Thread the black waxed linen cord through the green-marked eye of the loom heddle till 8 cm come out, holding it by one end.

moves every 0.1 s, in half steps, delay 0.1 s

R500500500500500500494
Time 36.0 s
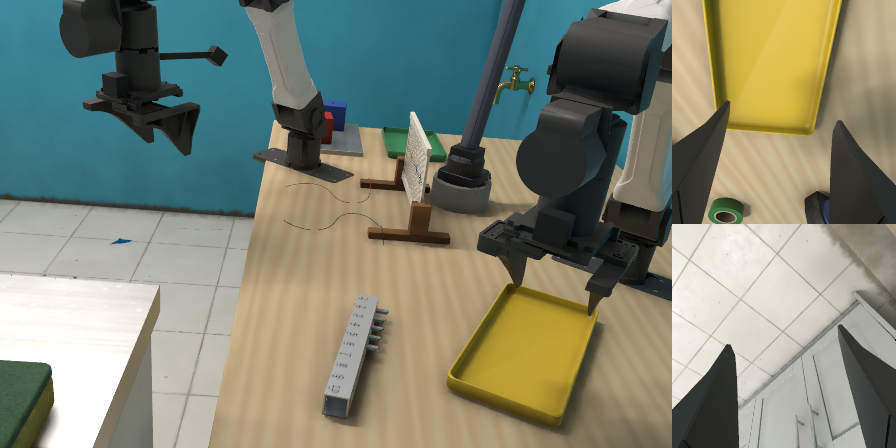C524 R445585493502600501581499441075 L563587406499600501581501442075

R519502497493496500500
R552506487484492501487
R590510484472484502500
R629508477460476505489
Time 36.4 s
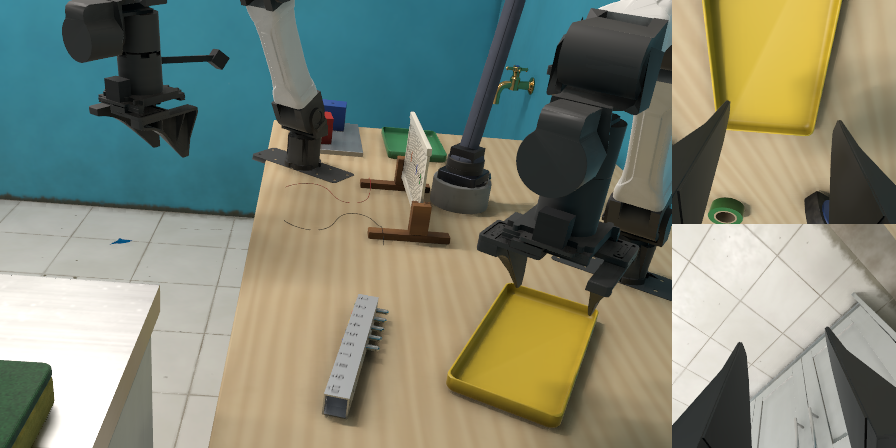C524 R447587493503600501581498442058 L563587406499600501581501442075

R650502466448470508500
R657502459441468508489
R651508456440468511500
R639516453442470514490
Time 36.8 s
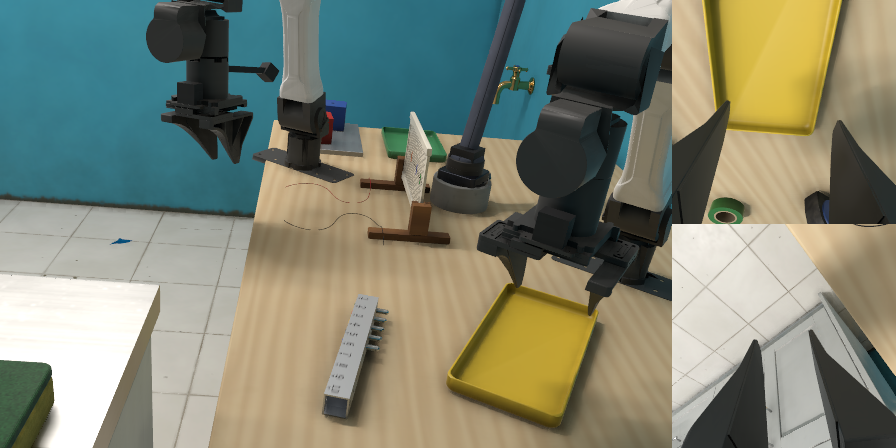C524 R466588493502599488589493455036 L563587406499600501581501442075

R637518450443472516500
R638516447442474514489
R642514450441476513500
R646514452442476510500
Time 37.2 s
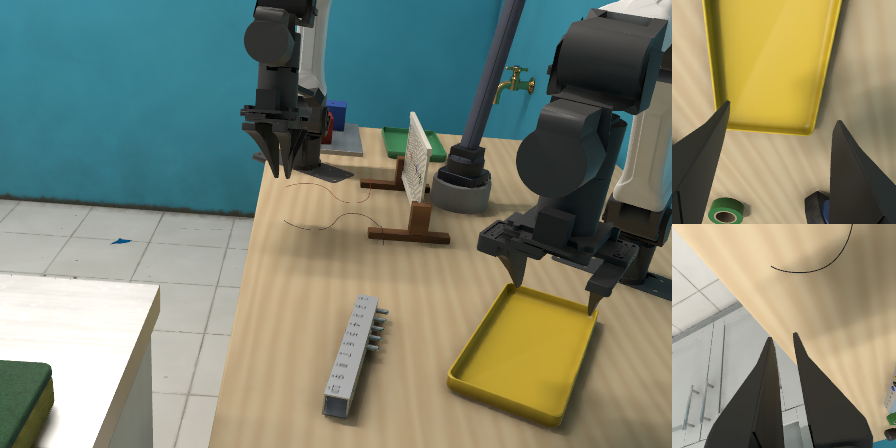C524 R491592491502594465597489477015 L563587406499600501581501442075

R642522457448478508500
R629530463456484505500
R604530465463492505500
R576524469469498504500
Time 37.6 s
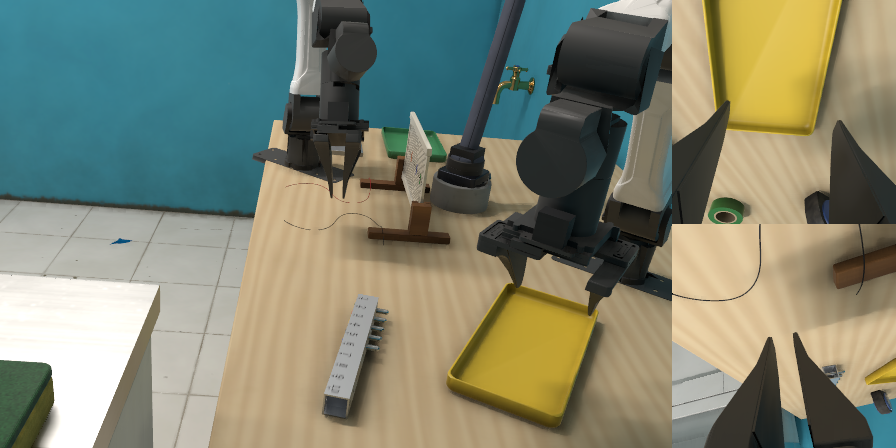C524 R510596488506586450599490494015 L563587406499600501581501442075

R548516471
hold
R508504480490506499500
R500496486494504499500
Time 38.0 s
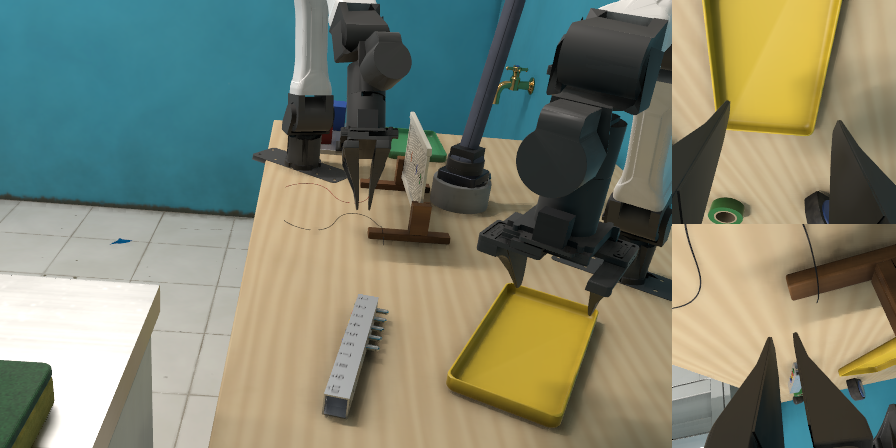C524 R521598485507580440600490499015 L563587406499600501581501442075

R500494493496500498500
R499494496497500499500
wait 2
R508500494489504498500
R519504492479508497500
R533510488466510496500
R542516487458512494500
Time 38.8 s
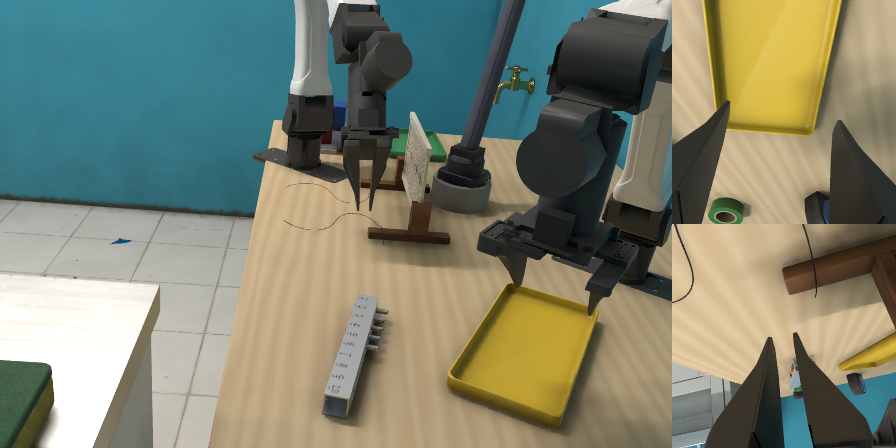C524 R521598484507578438599490498015 L563587406499600501581501442075

R540516481458512494500
R532512472462514494500
R521500470
R512494471477512494500
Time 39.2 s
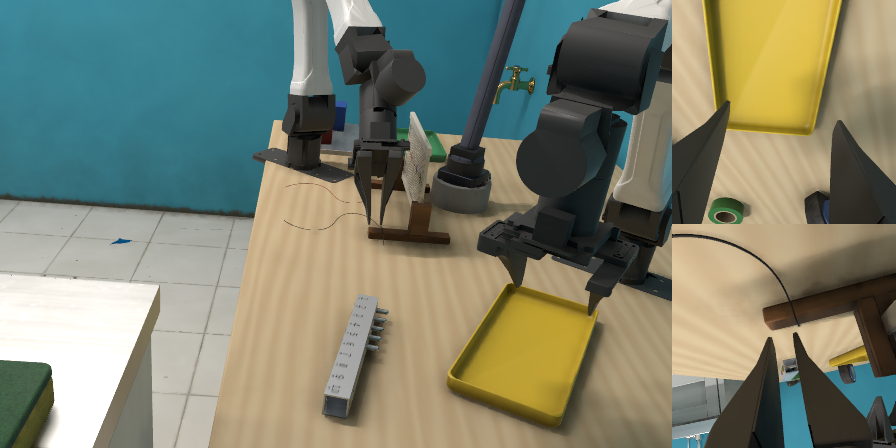C524 R526603486506570429599490498015 L563587406499600501581501442075

R506490480485506495500
R504490488
R503492493
R501494497497500499500
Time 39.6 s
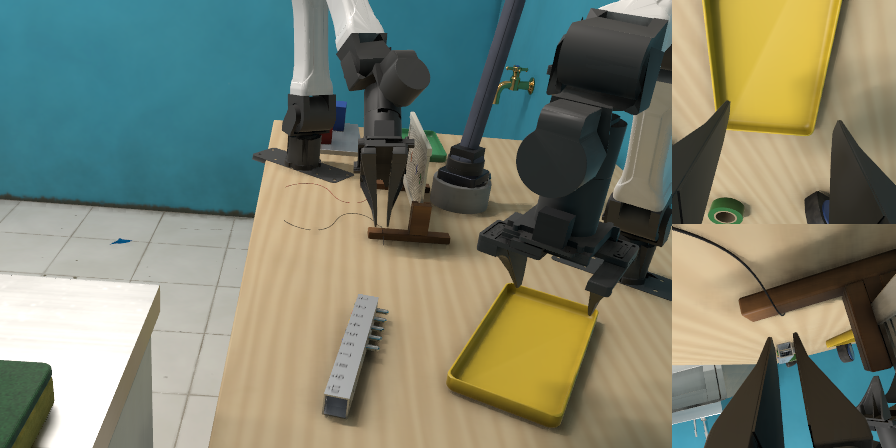C524 R528601482505563423599487496015 L563587406499600501581501442075

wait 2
R501510502497502499500
R501522504498504501500
R501530504
R502538506
R502538506
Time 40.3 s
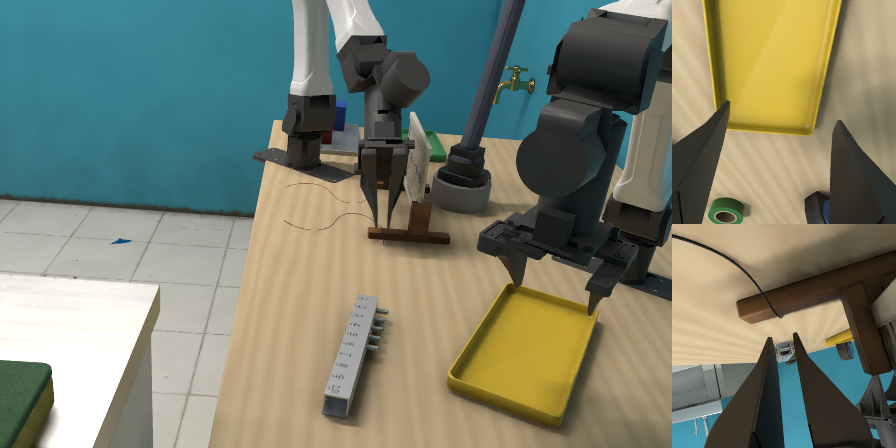C524 R528602482505563422599487496015 L563587406499600501581501442075

R502528503
hold
R501514502
R501508502500500500500
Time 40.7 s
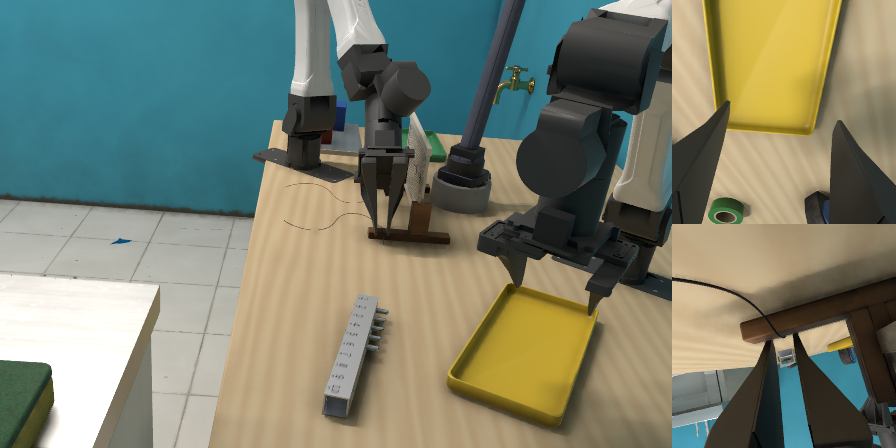C524 R529605483505563422599487495015 L563587406499600501581501442075

R503502501502498499500
R503500501
hold
R503500501
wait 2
R507500503501492504500
R509500506499488510500
R509500506499484513500
R509500506500482514500
R507500507499484513500
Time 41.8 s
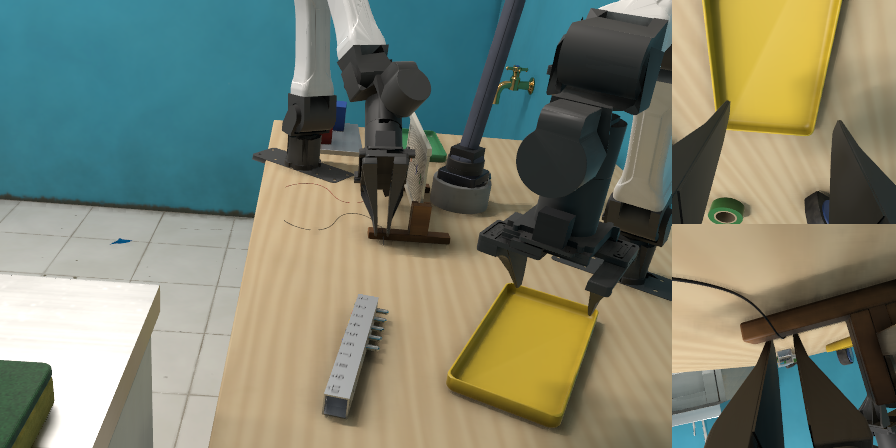C524 R529605482505562422599489497015 L563587406499600501581501442075

R506500506
R502500503501494504500
R500500500501498502500
hold
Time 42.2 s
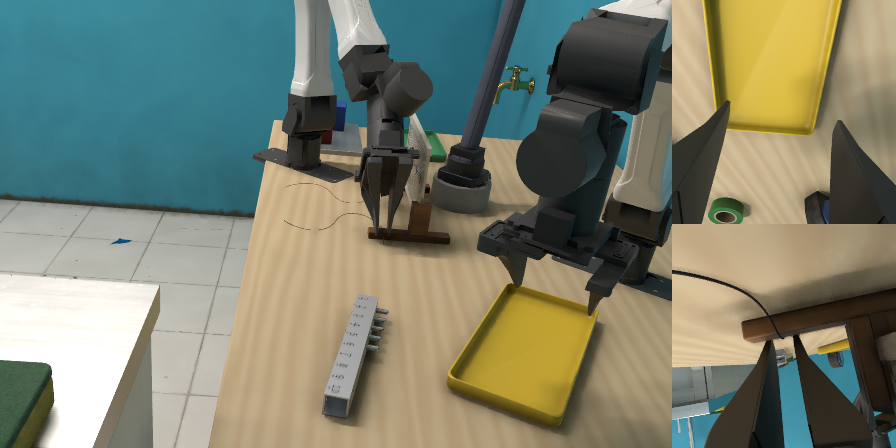C524 R529605483506562422600493502015 L563587406499600501581501442075

R500500500500500500485
hold
hold
hold
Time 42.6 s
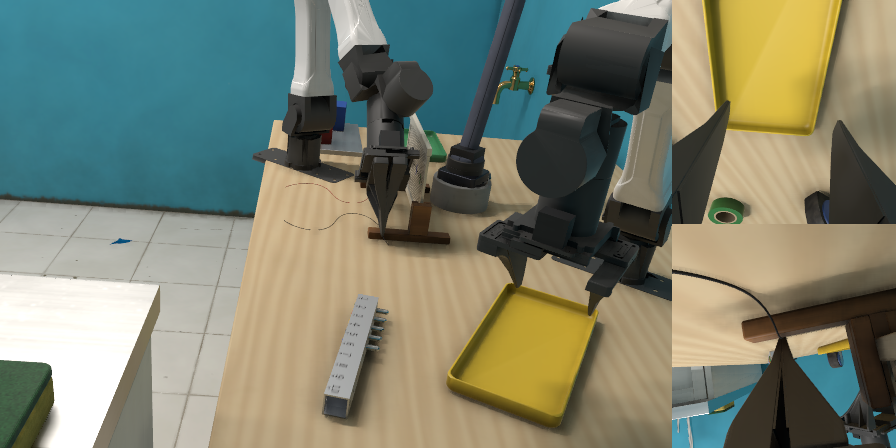C524 R529605483506562422600493502000 L563587406499600501581501442075

hold
hold
R500490500498490497500 L491500530497502507495
R498480501495480496500 L483500561495504515488
R499470506491468494500 L481500599493508522500
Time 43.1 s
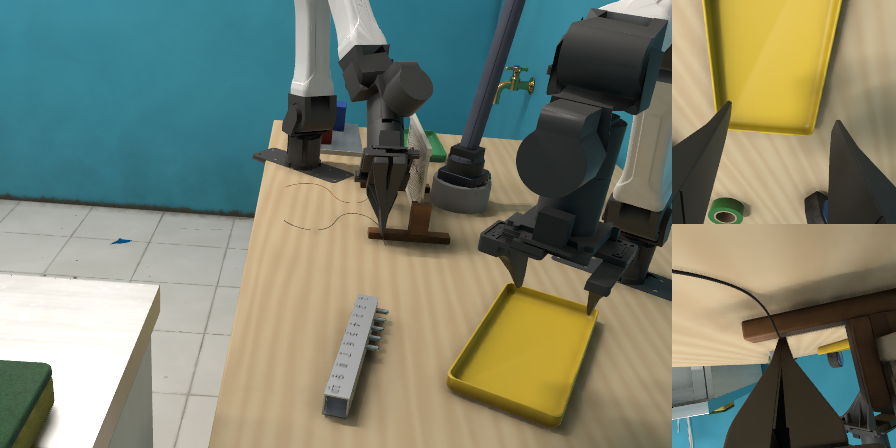C524 R529605483506562422600493502000 L563587407499600501581501441070

R498462508490458492500 L476492626487512528492
R500462514488452493500 L470484632483514535500
R505466516488446493500 L472486631479512538492
R507478524492442496500 L478494622477510534500
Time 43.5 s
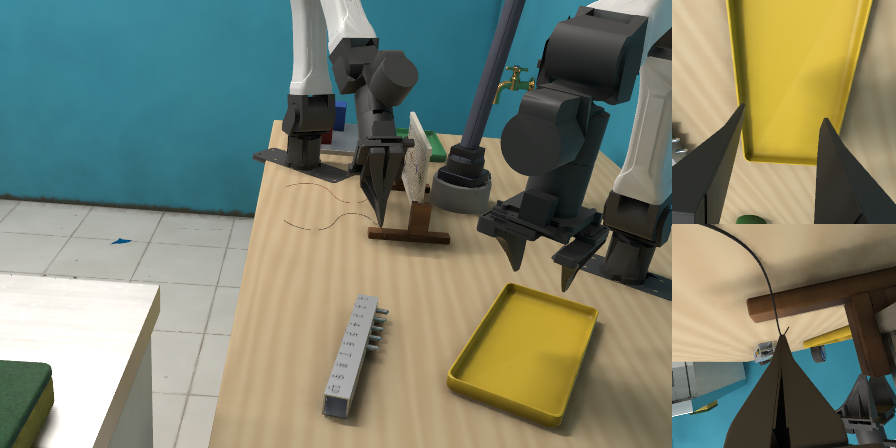C524 R527601483517559421599490514000 L563588423494600500577505436055

R506488534498442497500 L483500616474508529492
R508492538498440497500 L483502616474506529500
R509492539498440497500 L483502619477506530493
R513482534492440496500 L481502620478504532500
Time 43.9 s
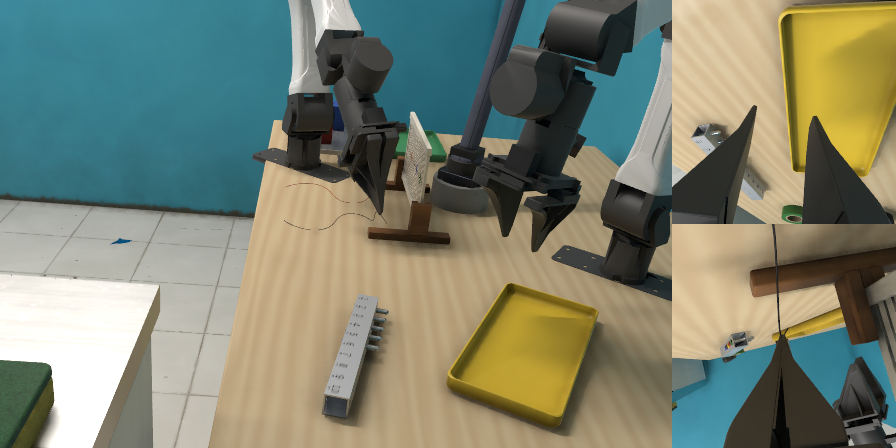C524 R527596484534555424593489534000 L562588443480598492569508428039

R516472528489440495500 L481502620480504532492
R517476529491438494500 L480504614482502531500
R518484531493438493500 L479506603482500531497
R515484531493438493500 L479508591483500533500
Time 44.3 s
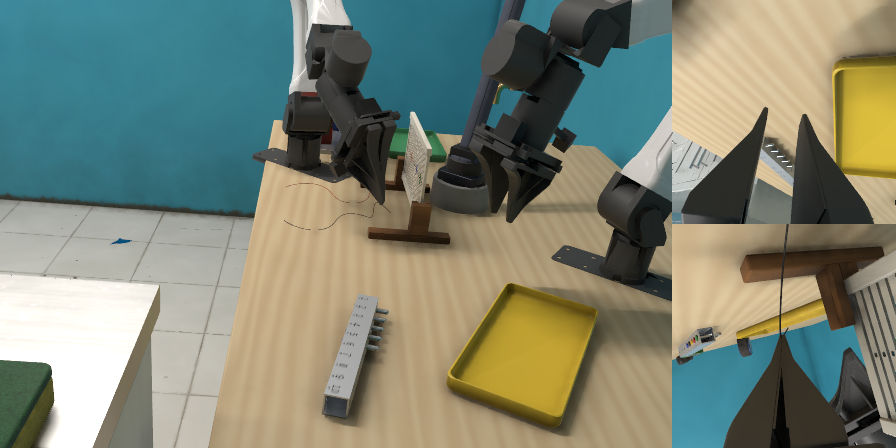C524 R527594486549551430585489552000 L561588460468594487561510422024

R518478527492440491500 L477508578481500537500
R519476526489440491500 L475506564480502542500
R519476526489440491500 L473502554478504546500
R519476528489440491500 L468500543477506549500
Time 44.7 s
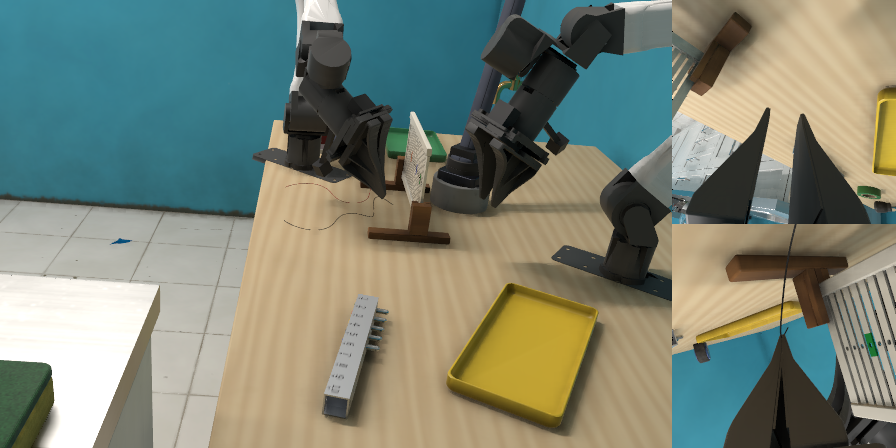C524 R527592489567548443569489572000 L560589477453587484551512415021

R519478528489440491500 L467500534475508550497
R519478528491440489500 L465500528474512551500
R519478528491442489500 L468500524471516550500
R517480529490442488500 L466496525471516550500
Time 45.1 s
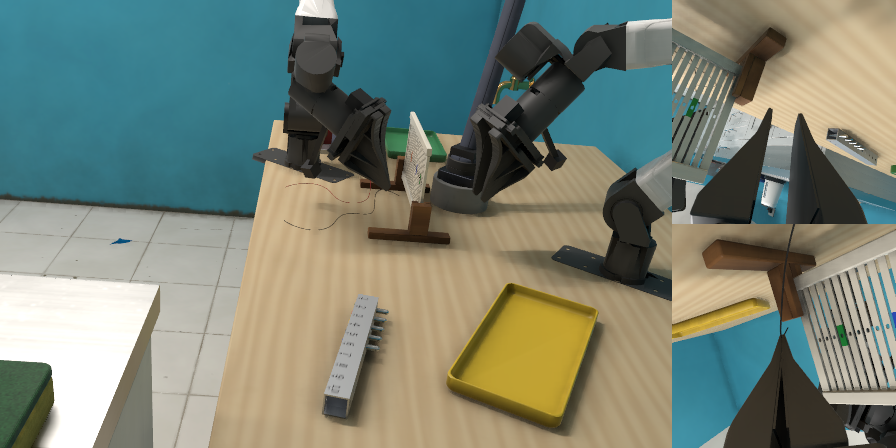C524 R529590492580543459550490586000 L558591485436575482540512409018

R514480532490444488500 L464492526472518552500
R514482532490444488500 L464488529472518552500
R512482533490446488500 L467488529474518551500
R511480531490450488500 L468488528474516548500
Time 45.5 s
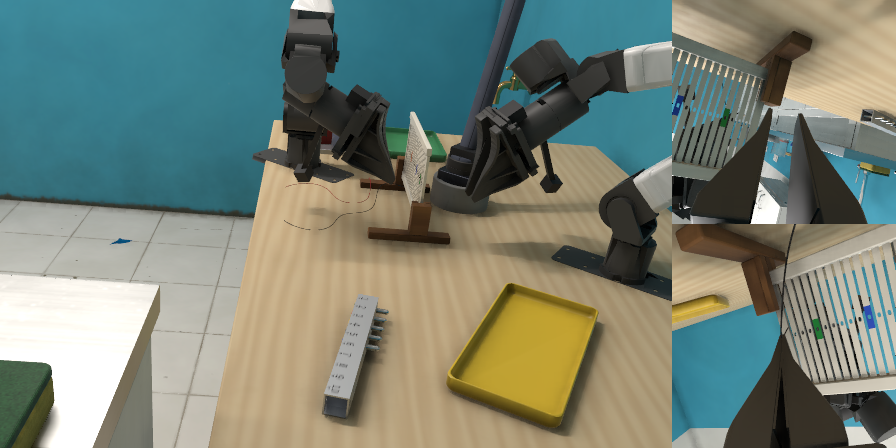C524 R530588494589539477528493596000 L556593490421559483527507404018

R509480532491456487500 L472490526475514543500
R507480529491464487500 L474490519479510538500
R507482524494472487500 L478490514484506530500
hold
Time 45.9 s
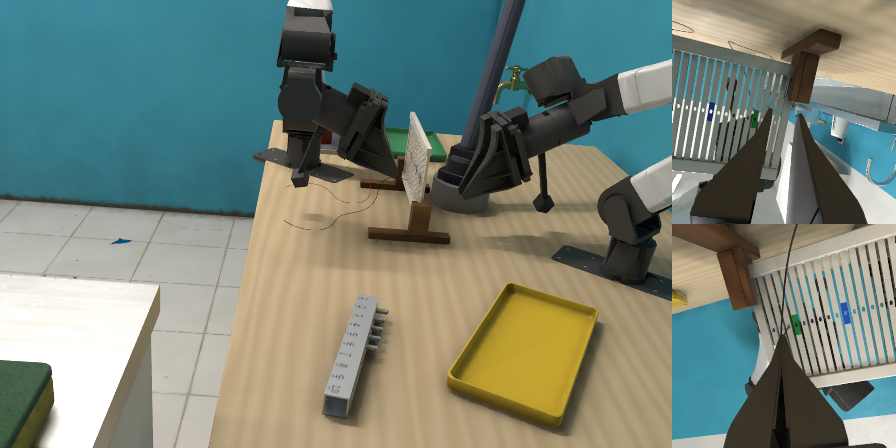C524 R531587496593536494507496600000 L554594495411543486516500401018

R504486514497488492500
R503492508498492497500 L489484505501500512500
R503496505497496499500 L493486504504500507500
R503498501 L496490505
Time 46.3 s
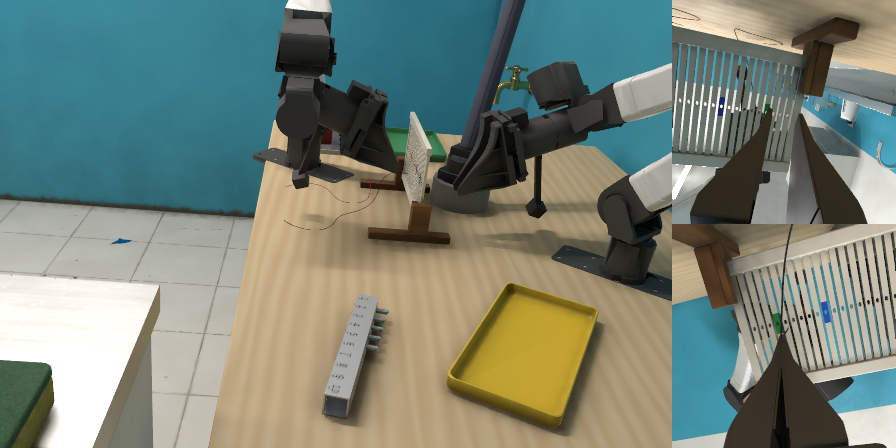C524 R532587499594534502499497600000 L552592496408536486515498401018

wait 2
R507498500498502497500 L491504501499504498500
R514498503497504495500 L486512500498510497500
R516506502496510498500 L472512502495516496500
R516512499494514502500 L461508502496520498500
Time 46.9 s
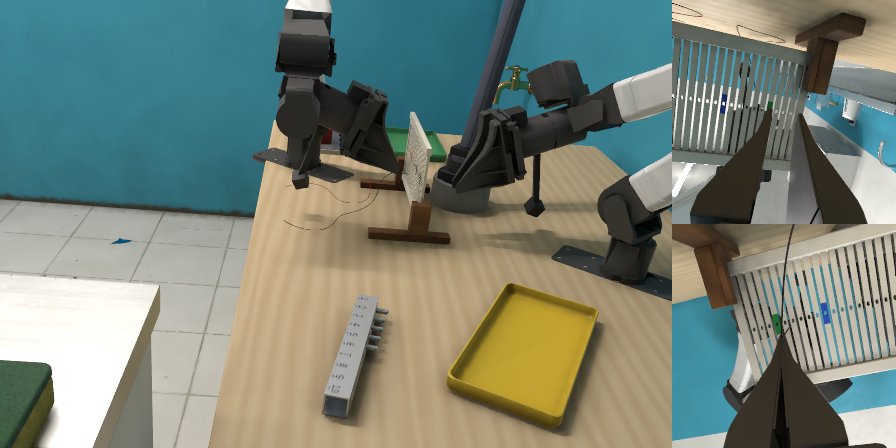C524 R532587499594535501499497600000 L551592496408536486514499401018

R518508491492518503500 L448492513499524503500
R516504480489520502500 L441472522503526508500
R512502475491520501500 L445466529504526509500
R508500476491518501500 L452466529504524509500
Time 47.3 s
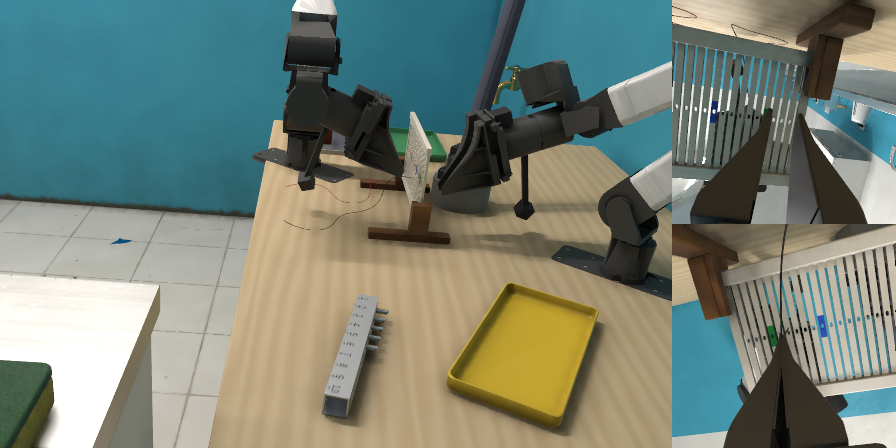C524 R534589501594535495506499600000 L545592494408537490509497400018

R505500478 L464468529504520509500
L472470523
R501496487497504499500 L484478515503508508500
R501496490 L494488506503504505500
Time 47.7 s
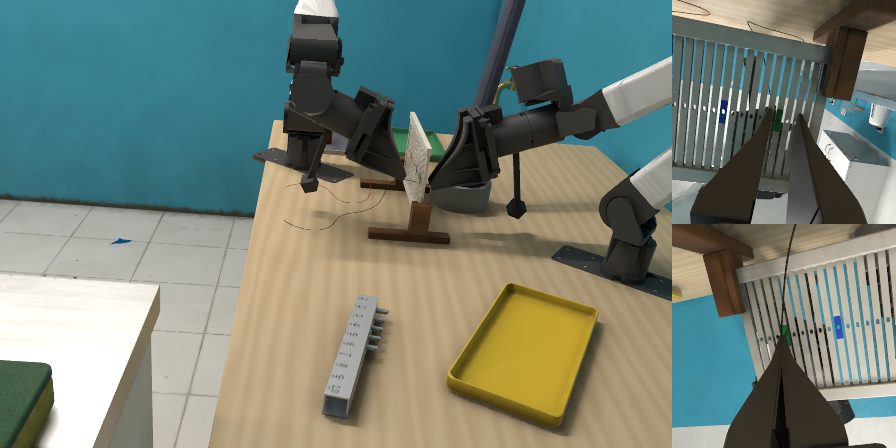C524 R535589498593534489511502599000 L542591496407536497502498400018

R499496496 L497492502502500503500
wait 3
R505492497492496496500
R509486499484490494500
R511482498477486491500
R512480499475484490500
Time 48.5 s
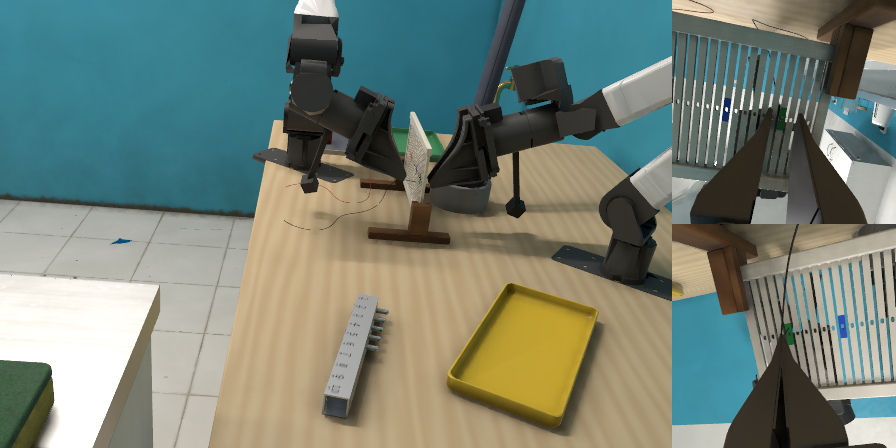C524 R535588497594533488511504599000 L542591497406535498501498400018

R510480501479486490500
R508484502
R506490501494494494500
R503494501499498498500
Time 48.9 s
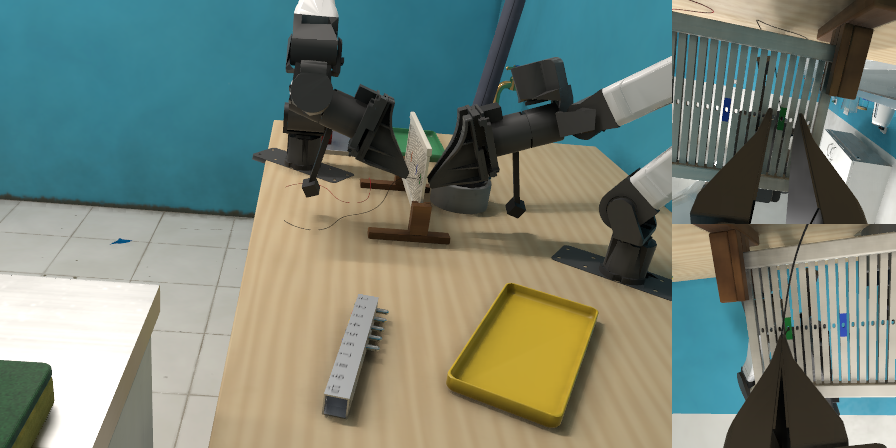C524 R536587497595530490507513599000 L542591497406535498501498400018

hold
R502496499502500499500
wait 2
R506496501494496499500
R510496501488492501500
R513496501481488500500
R514496500479488502500
hold
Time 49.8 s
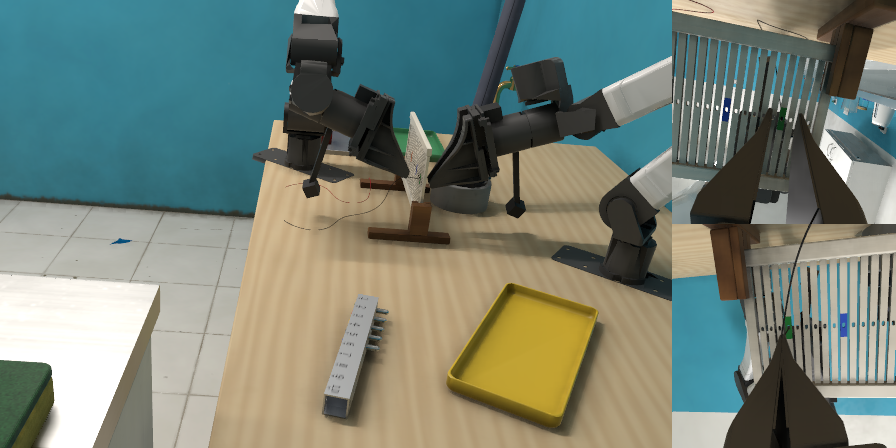C524 R536587497595530491505515599000 L541591497406535498501498400018

hold
R503496498
R501496497496498501500
R501496497497500499500
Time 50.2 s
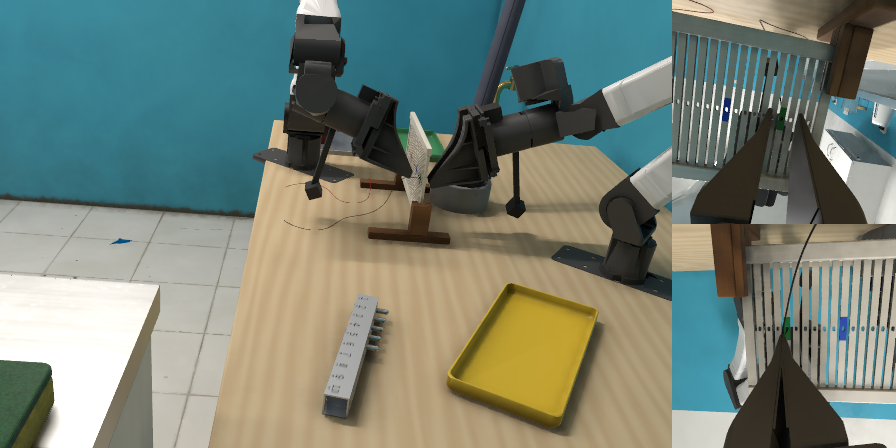C524 R537587497595530492502520598000 L541591497406535498501498400018

hold
R501496497
hold
L497492502
R504500499498500501500 L489486505502502503500
R508504502499502503500 L482480509503504505500
R512506504 L478478510
R516508506 L475478509
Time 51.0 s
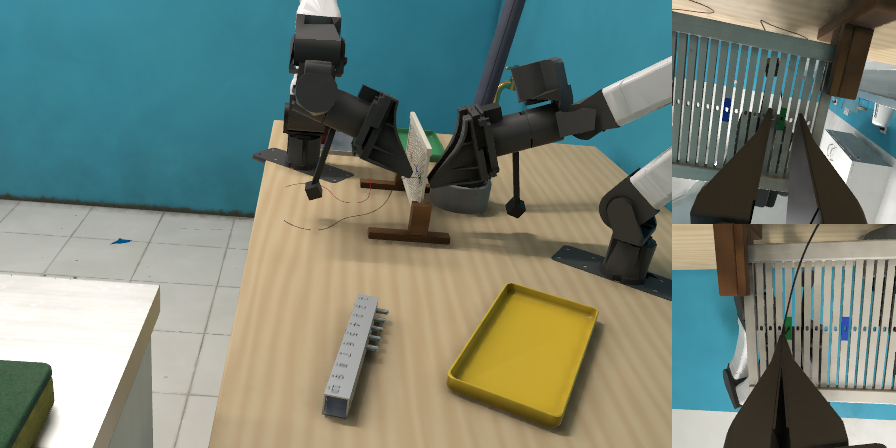C524 R537587497595530492502520598000 L541591497407536498501498400018

R515508505 L475476509502504506500
R511506502 L477474508
hold
R503502498497502502500 L483478507
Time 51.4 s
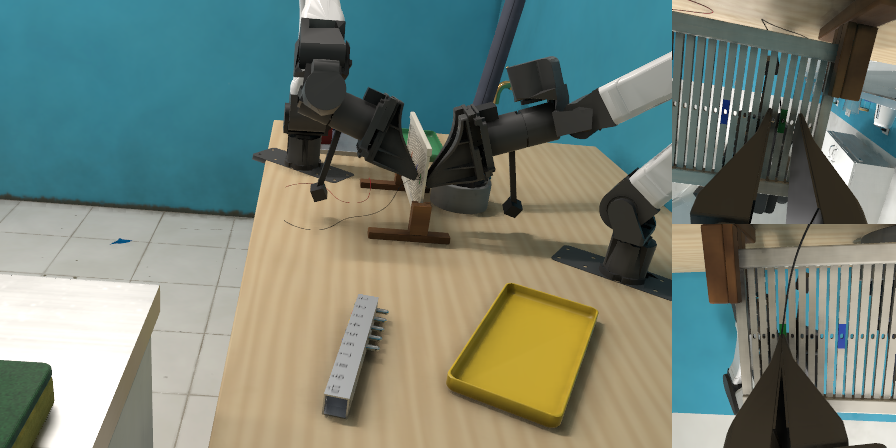C524 R540588498595531492502519598000 L540591497407536499501497400018

R502500499 L491486504503500505500
R502498499497500499500 L496494501502498503500
R500498500 L498496501
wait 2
L499496498501496502482
hold
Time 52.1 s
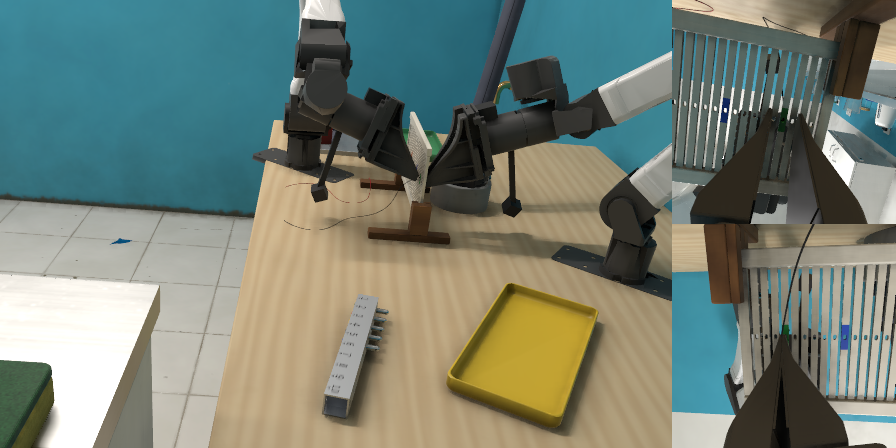C524 R540588497595530492502520598000 L540591497407536499500498400018

hold
hold
L497496499
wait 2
R500498500497498499522
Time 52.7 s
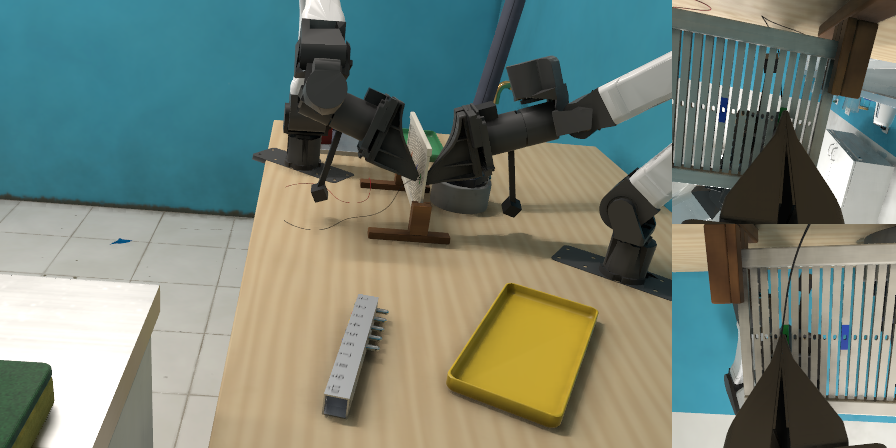C524 R540588497595530492502520598000 L540591497406535498501497400000

hold
hold
hold
hold
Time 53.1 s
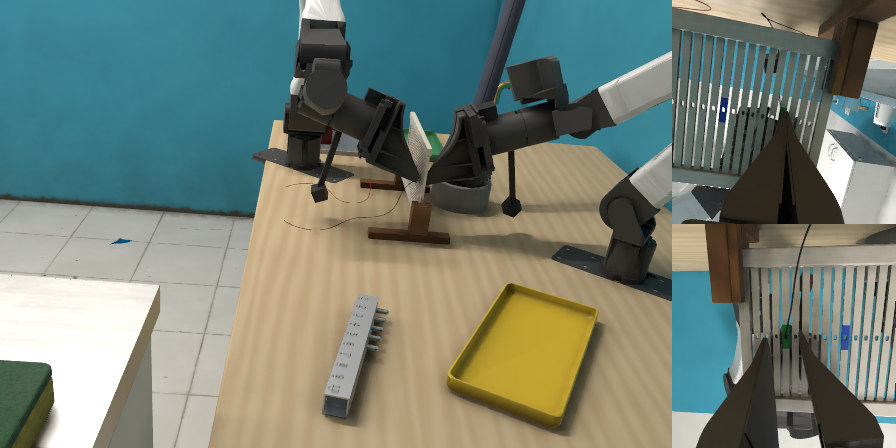C524 R540588497595530492502521598022 L540591497406535498501497400000

hold
hold
R489488495499502506500 L507492510507500496500
R473482489499504510504 L515488516509502489500
R461478488505508516500 L529492519509504477500
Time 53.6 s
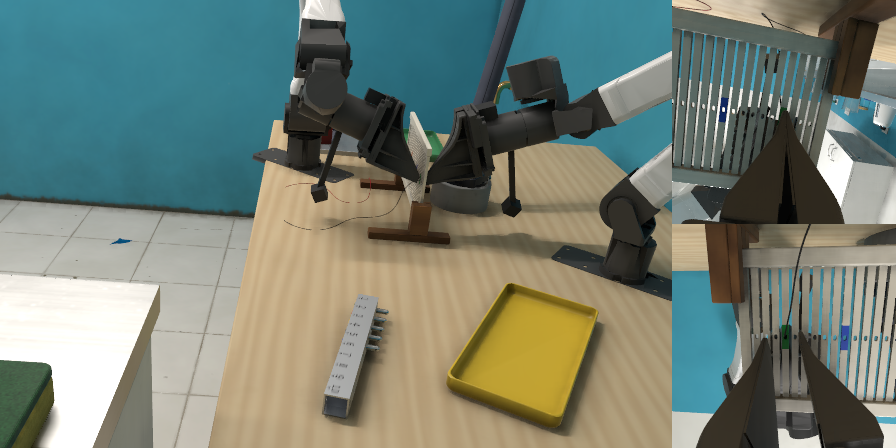C524 R539588497595531492502520598022 L540591497407536498501498400000

R450478485510510519507 L539496520510502467500
R444480491514510522500 L547516510507500457500
R443486504521508524500 L555542497504496447500
R443488511525506524500 L564558491500496442500
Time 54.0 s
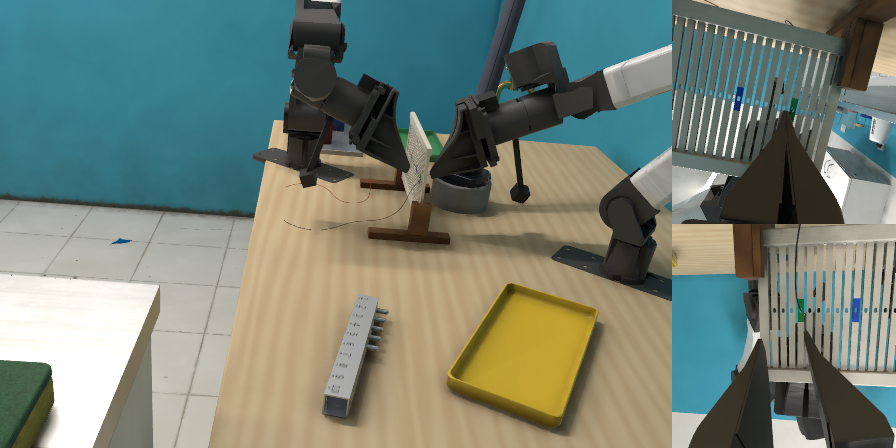C524 R534583494593536489504519598029 L543589499411545500500502400000

R442486514525506524505 L565564490499496441500
R441482515525506524500 L565562493500498442500
R442482517524506522500 L560556496502498446500
R449486517523504521500 L549546499504498455500
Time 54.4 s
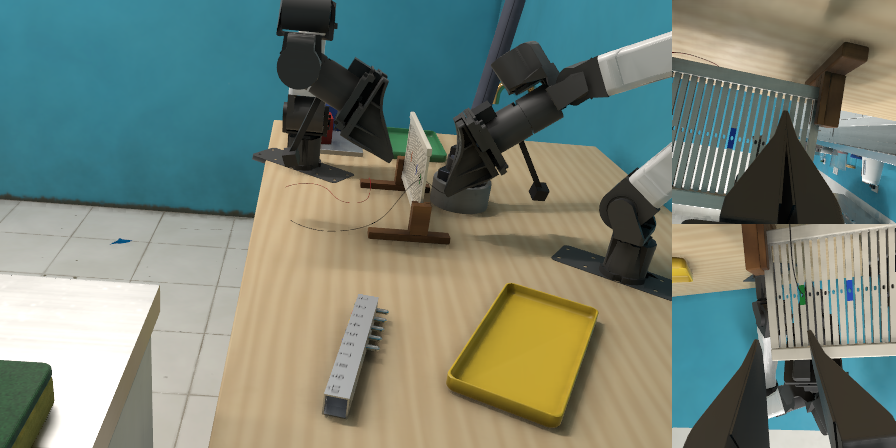C524 R527579494589545489507511599034 L550596498423564499502500400000

R458490516519504518500 L542536501503498462500
L528524503
hold
R491500508506500506500 L508502502503498493500
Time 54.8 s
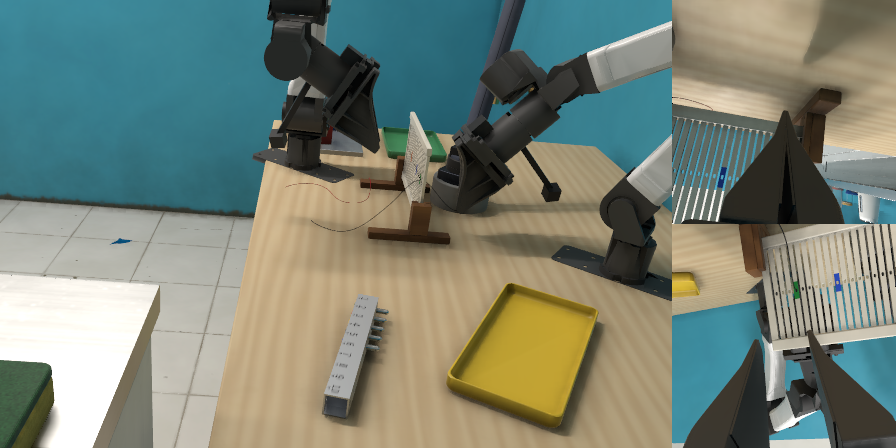C524 R522577496586551491508504600034 L555602497435576498502499400000

R499498503503500501500 L502498499500500500500
L499496498
R501496497
hold
hold
L499496498499500503525
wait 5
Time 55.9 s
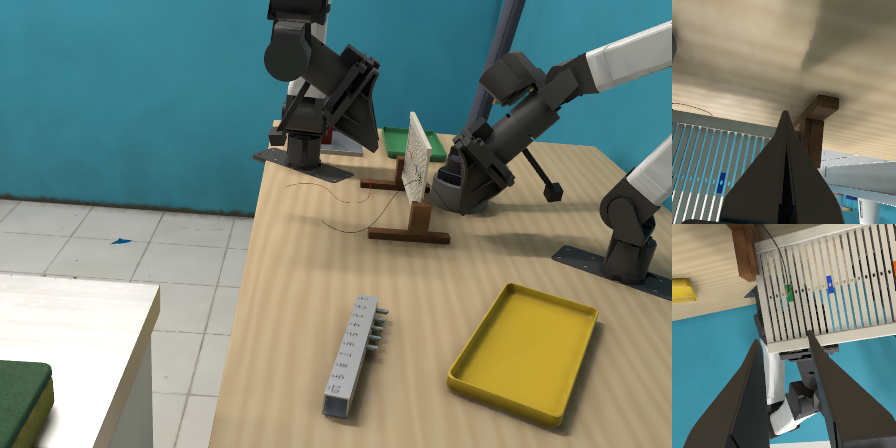C524 R522577497585551492508502600034 L556603497436577499501499400000

hold
hold
hold
hold
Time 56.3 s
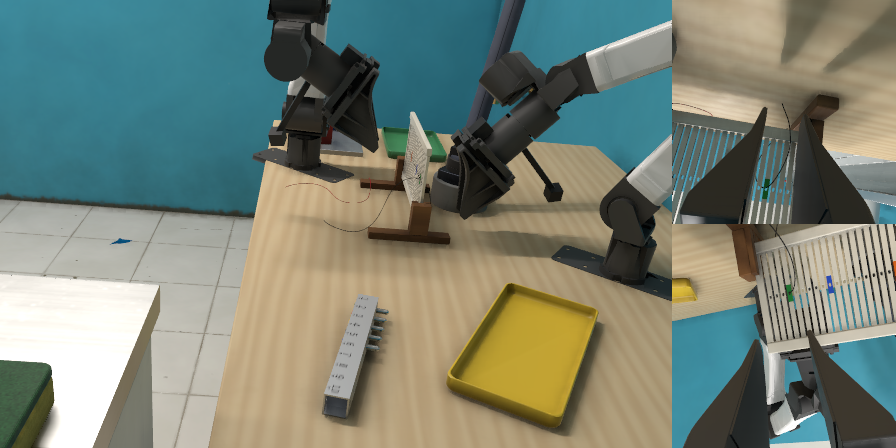C524 R522577497585551492508502600034 L556603497436577499501499400025

hold
hold
hold
hold
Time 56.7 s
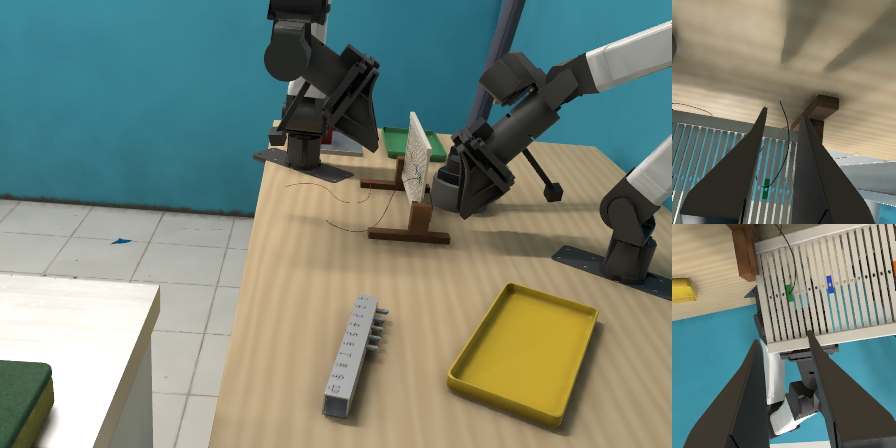C524 R522577497585551492508502600034 L556603497436577499501499400025

hold
L508474497498498501504
L518450498500496500512
L537426497499496496500
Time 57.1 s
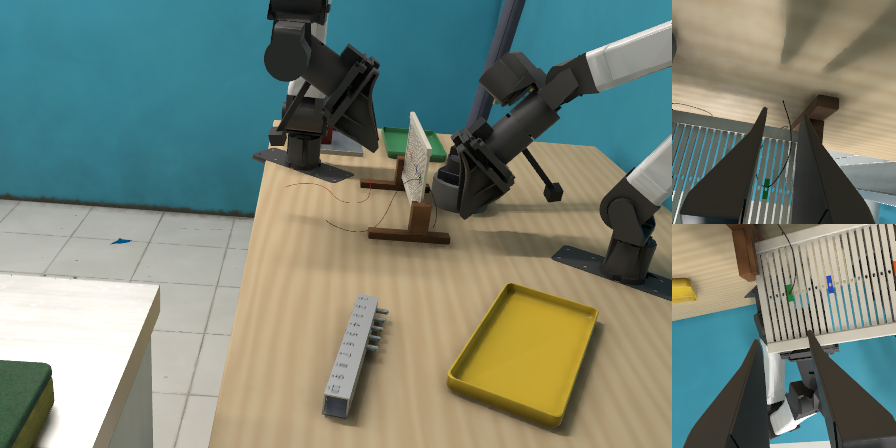C524 R522577497585551492508502600034 L556603497436577499501499400029

L550408500500496493503
L555416497499496491500
L560440489496496486500
L553478482493496483500
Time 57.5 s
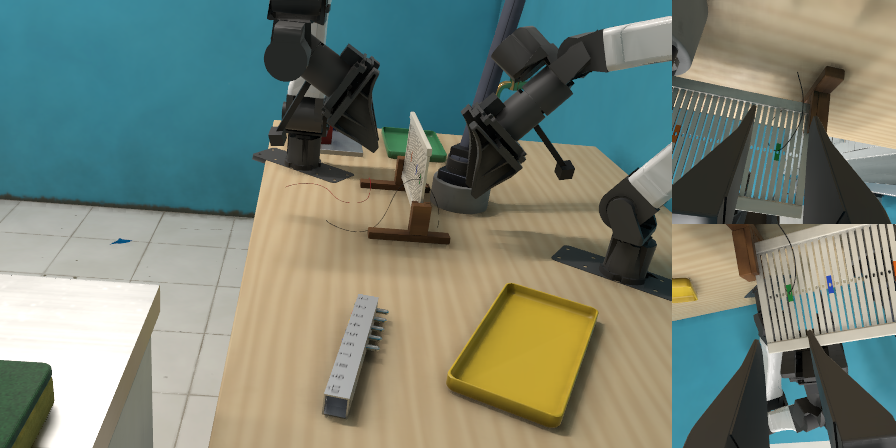C524 R522577497585551492508502600034 L559592499435576501500502400040

L540504481492498481500
L526510485
L514506493
hold
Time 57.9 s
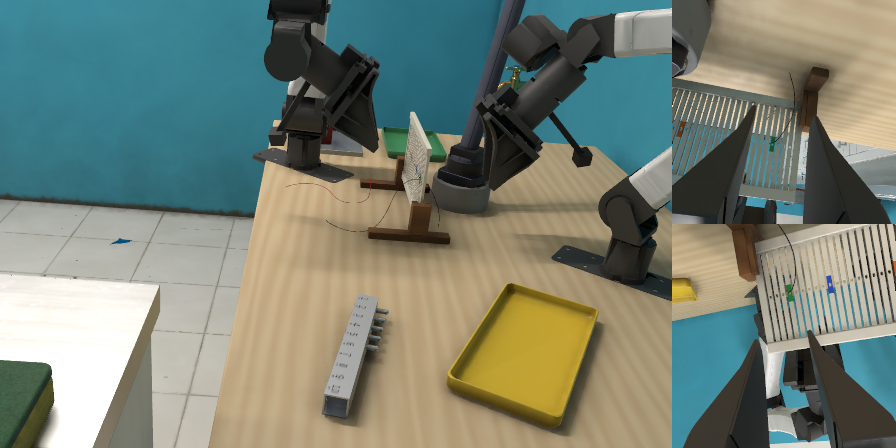C524 R522577497585551492508502600034 L565590497441581499501499400040

hold
hold
hold
hold
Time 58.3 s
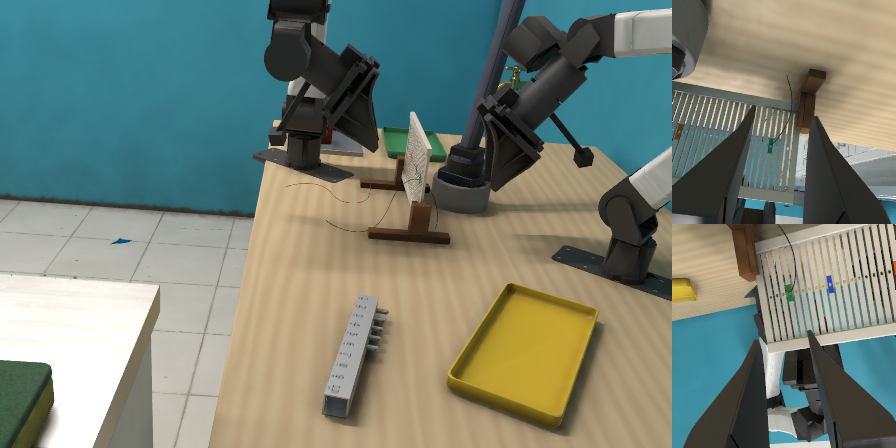C524 R522577497585551492508502600034 L565590497441581498501499400040

hold
hold
hold
hold
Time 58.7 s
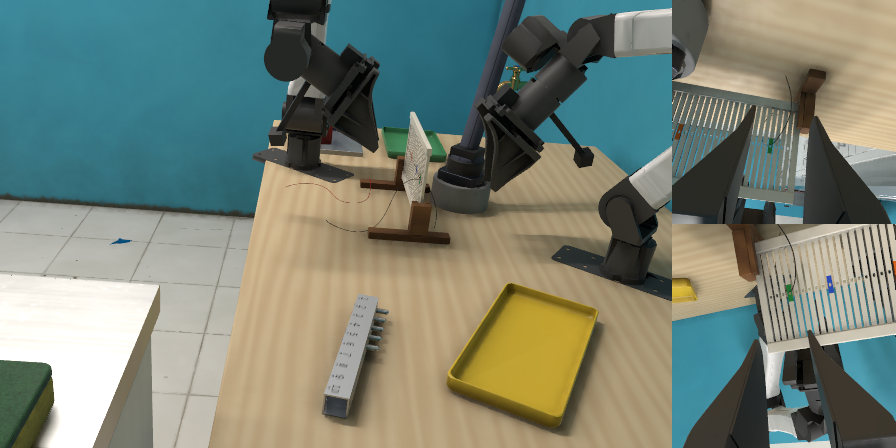C524 R522577497585551492508502600034 L565590497441581498501499400040

hold
hold
hold
hold
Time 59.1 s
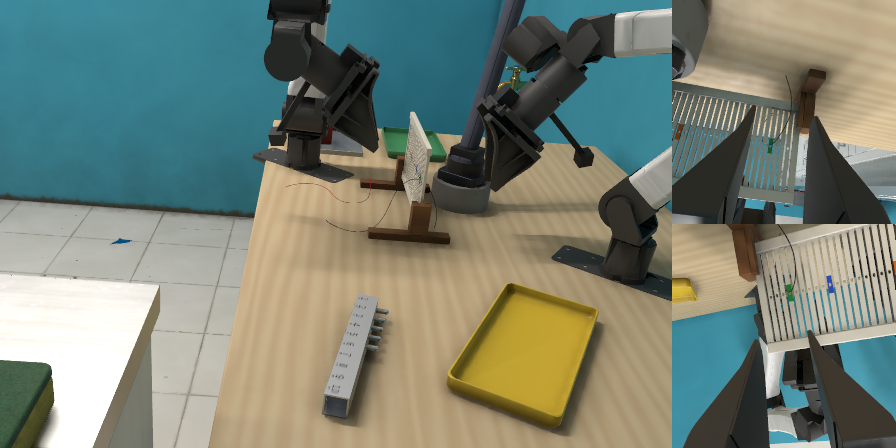C524 R522577497585551492508502600034 L565590497441581498501499400040

done
